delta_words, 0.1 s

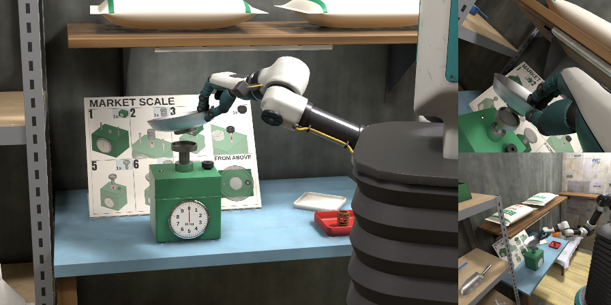R -42 336 1577, -43 81 39, -60 -58 55, 0, tips 15 44 123, 24 55 126, 6 54 125, -10 43 56, -22 42 51. Base. Camera 620, 0 26 97, 100 -1 0

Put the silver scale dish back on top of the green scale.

R down 1 tipaway 0t508546466i494472485m497474481r500500500l501499501 B500500500
